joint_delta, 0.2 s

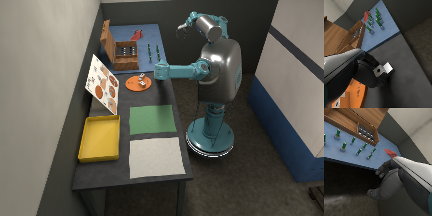R joints 128 76 -90 123 -100 80 -133, 500 -327 169, 1 0 -100, 100 1 1, 52, tips 15 13 124, 21 80 125, 4 80 125. L joints -41 124 44 134 60 -39 56, 464 179 19, 0 -1 -100, -82 57 0, 30, tips 16 -24 125, 21 -69 126, 4 -70 125. Torso joints 182. Base. Camera -285 1509 1089, 35 -65 -67, -88 -47 -1

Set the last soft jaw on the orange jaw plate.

R500500500500500500500501t499500500i500500500m500500500 L501500500500500500500492t500497500i500506500m500505500 B500500500
